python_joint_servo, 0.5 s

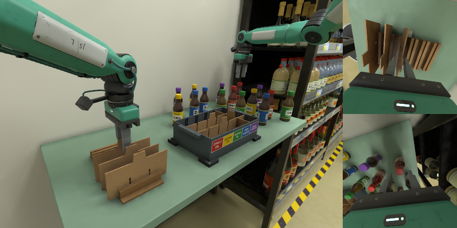R joints 50 38 -31 46 48 -88 -8, 696 -558 192, 1 0 -100, 0 -100 0, 44. L joints 53 51 -94 106 -123 66 -23, 455 254 90, 0 -1 -100, 100 8 0, 22. Torso joints 859. Base. Camera 7 407 353, 77 -53 -35, -56 -83 2
right.servo_j([0.873, 0.670, -0.540, 0.799, 0.831, -1.535, -0.145])
right.gripper.move(0.044)
left.servo_j([0.922, 0.886, -1.634, 1.846, -2.155, 1.157, -0.396])
left.gripper.move(0.022)
torso.move(0.859)
base.move(0.000, 0.000, 0.000)

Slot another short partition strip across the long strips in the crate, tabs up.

left.servo_j([0.921, 0.885, -1.634, 1.844, -2.155, 1.156, -0.397])
left.gripper.move(0.000)
